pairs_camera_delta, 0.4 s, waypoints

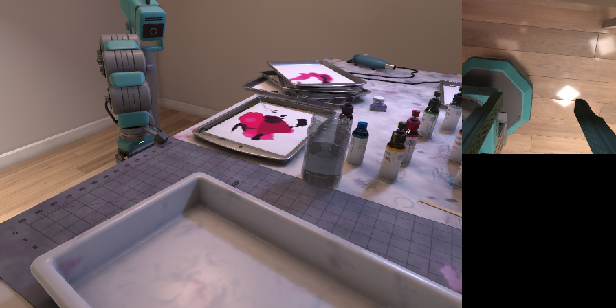R -232 80 829, -2 89 46, -53 38 -76, 80. Camera 1178, 2 -89 -46

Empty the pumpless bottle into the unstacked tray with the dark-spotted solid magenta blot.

position x=+0 y=-8 z=-4
